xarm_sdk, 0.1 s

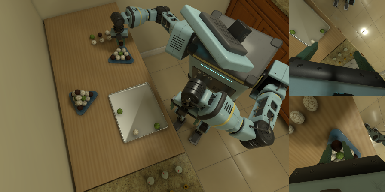R 124 -677 72, 0 0 -100, -60 80 0, 32. L 431 -3 325, 0 0 -100, 0 100 0, 110. Base. Camera 813 77 1151, -37 -29 -88, -62 79 -1
right.set_servo_cartesian([124.5, -677.1, 72.4, 179.9, -0.1, -143.5])
right.set_gripper_position(249)
left.set_servo_cartesian([431.4, -3.4, 325.4, 179.8, -0.1, -179.9])
left.set_gripper_position(850)
base.move(0.0, 0.0, 0.0)

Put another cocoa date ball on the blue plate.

right.set_servo_cartesian([125.0, -677.0, 66.0, 179.9, 0.0, -143.5])
right.set_gripper_position(231)
left.set_servo_cartesian([431.2, -3.4, 325.7, 179.8, -0.1, -179.9])
base.move(0.1, -0.1, 0.0)
